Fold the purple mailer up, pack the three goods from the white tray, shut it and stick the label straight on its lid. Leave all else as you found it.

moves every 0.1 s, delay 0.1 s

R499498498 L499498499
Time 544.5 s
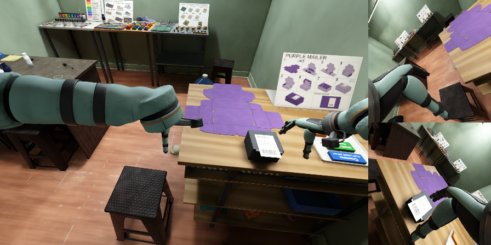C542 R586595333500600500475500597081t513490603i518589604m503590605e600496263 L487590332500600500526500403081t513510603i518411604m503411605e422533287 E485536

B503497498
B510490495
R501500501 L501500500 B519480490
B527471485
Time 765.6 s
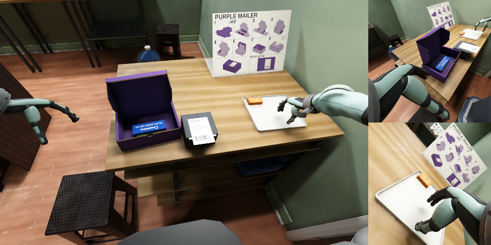C552 R604627360500600500487500599053t512506605i518572605m504572605e628555271 L420591314545582465476474407081t513510603i518411604m503410606e368536240 E490546

R477499539
R476499540t500502500i499499500m500499500
R477499538501501499500t500506500i499496500m500498500
R478498536501502499500t500500499i500499500m500499500
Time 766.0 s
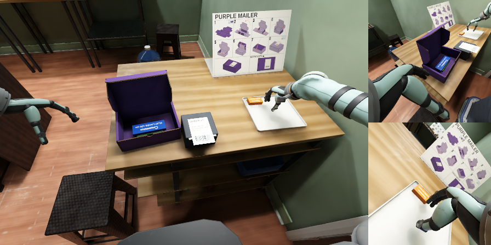C552 R594628377499600499488501599044t513511605i518567605m504568605e619565284 L420591314545582465476474407081t513510603i518411604m503410606e368536240 E490546

R480498531t500504500i500496500m500498500
R484499525t500499500i500501500m499500500
R491499514t500499500
Rm500501500
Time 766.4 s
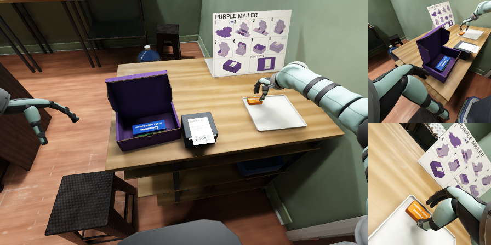C552 R586628390500600499489501599040t513514604i518565605m503566605e607570296 L420591314545582465476474407081t513510603i518411604m503410606e369536240 E490546

hold
hold
R501498499
hold
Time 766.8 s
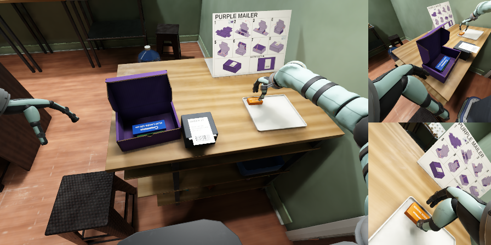C552 R586628391500600500489500599042t513512604i517566605m504567605e606571297 L420591314545582465476474407081t513510603i518411604m503410606e368536240 E490546

R500502500
R500508499
R501512499
R501513499500501500500
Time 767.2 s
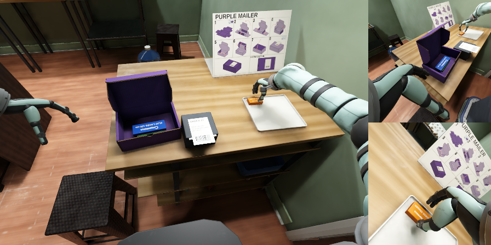C552 R586631391500600500489500599042t513512604i517566605m504567605e605572297 L420591314546582465476474407081t513510603i518411604m503410606e369536240 E490546

R501511499
R500507498
R500503495
R500500492
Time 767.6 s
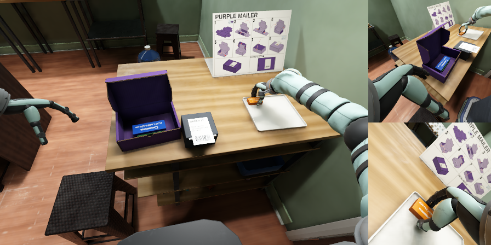C552 R586636391500600500490500599042t513512604i517566605m504567605e604574297 L420591314545582465476474407081t513510603i518411604m503410606e369536240 E490546

R501499490
R501498489e508495495
R501498492
R501499498
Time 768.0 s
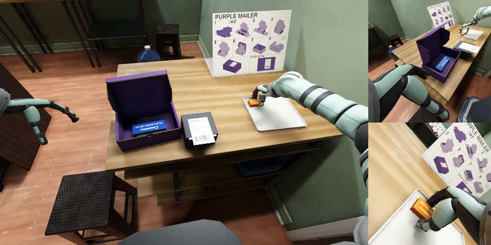C552 R587636387500600500490500600042t513512604i517567605m504567605e607573295 L420591314546582465476474407081t513510603i518411604m503410606e368536240 E490546

R500501501
R499503501
R499503500
R500501499
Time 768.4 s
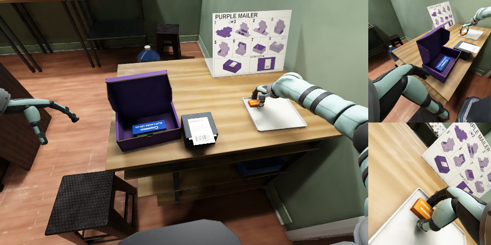C552 R587637387500600500490500599042t513512604i517567605m504567605e607574295 L420591314546582465476474407081t513510603i518411604m503410606e369536240 E490546

R501500499
hold
hold
Rt500503500i500497500m500497500
Rt500505500i500495500m500495500
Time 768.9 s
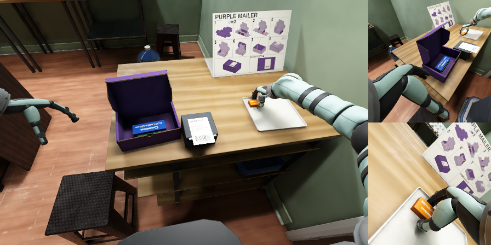C552 R587638388500600500490500600042t513512604i517566605m504567605e606574295 L420591314545582465476474407081t513510603i518411604m503410606e369536240 E490546

Rt500505500i500495500
Rt500504500i500495500m500495500
Rt500504500i500494500m500495500
Rt500501500i500494500m500495500
